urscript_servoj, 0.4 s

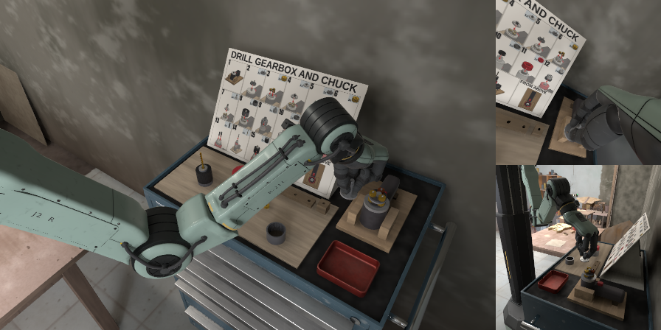R joints 31 30 96 13 -91 -18, 665 -277 145, 1 0 -100, 99 -15 1, 2, tips 20 46 149, 31 67 150, 9 68 151, -13 49 74. Torso joints 780. Base. Camera 130 -502 711, 53 52 -67, 67 -74 -5
servoj([0.5431, 0.5301, 1.6741, 0.2321, -1.5894, -0.3134])
rq_move(250)
set_thumb([0.020, 0.046, 0.149])
set_index([0.031, 0.067, 0.150])
set_middle([0.009, 0.068, 0.151])
set_ring([-0.013, 0.049, 0.074])
set_torso([0.780])
set_base([0.000, 0.000, 0.0000])

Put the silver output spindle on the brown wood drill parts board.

servoj([0.5010, 0.3075, 1.8588, 0.2084, -1.5535, -0.2871])
rq_move(255)
set_thumb([0.020, 0.050, 0.148])
set_index([0.031, 0.065, 0.149])
set_middle([0.008, 0.064, 0.149])
set_ring([-0.013, 0.049, 0.073])
set_base([0.000, 0.000, -0.0002])
